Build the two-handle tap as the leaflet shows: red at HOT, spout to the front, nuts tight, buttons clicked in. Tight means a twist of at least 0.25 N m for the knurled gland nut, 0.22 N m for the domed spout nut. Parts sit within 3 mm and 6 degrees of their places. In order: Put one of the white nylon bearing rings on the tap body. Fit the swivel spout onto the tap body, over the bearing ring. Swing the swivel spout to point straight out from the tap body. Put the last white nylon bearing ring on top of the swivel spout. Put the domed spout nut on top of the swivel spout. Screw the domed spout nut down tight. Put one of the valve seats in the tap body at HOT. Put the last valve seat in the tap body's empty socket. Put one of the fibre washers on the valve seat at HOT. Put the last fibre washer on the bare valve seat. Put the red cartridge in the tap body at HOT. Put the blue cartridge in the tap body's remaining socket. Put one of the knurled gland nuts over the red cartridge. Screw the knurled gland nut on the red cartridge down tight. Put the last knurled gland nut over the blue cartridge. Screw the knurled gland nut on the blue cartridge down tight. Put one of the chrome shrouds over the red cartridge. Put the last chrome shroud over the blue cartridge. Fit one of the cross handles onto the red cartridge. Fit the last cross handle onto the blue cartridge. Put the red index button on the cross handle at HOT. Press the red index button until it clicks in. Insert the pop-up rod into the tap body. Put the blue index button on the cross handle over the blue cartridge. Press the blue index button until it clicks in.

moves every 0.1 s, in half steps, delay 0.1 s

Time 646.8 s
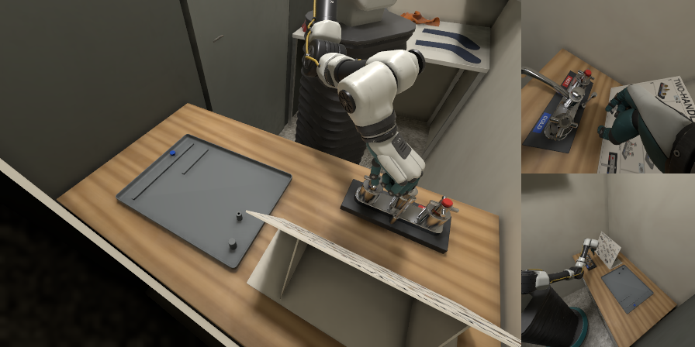C550 R560602332500600500571500429019t515523624i515571626m506543574r490540566l478539560e537575424

R399496514500536500500
R403498513500534500500
R409500513500532500500
R429506510500524500500
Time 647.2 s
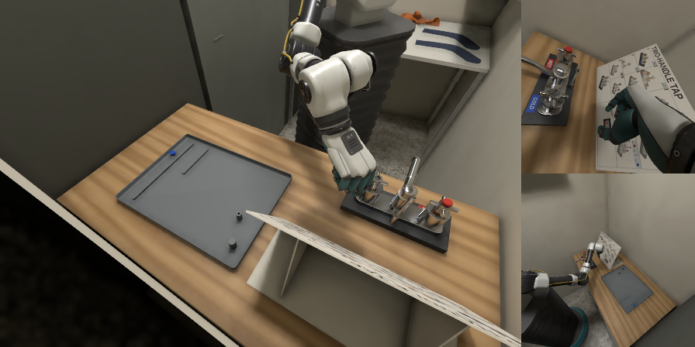C550 R542602333500600500554500416019t515523624i515571626m506543574r490540566l478539560e525576429

R458516508500514500500
R482518504501508502500
R497512503
hold
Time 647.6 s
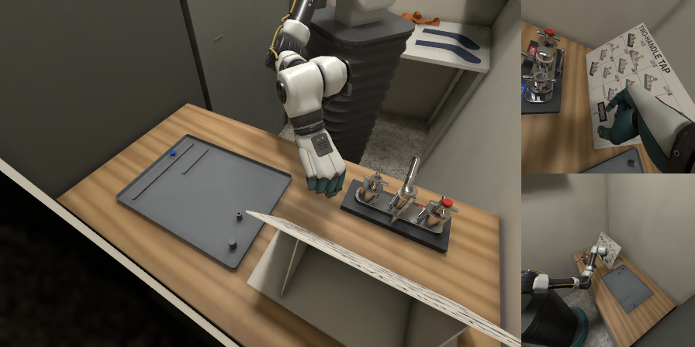C550 R531606335500600500543500410019t515523624i515571626m506543574r490540566l478539560e518576433

hold
hold
B500500499
B499499491
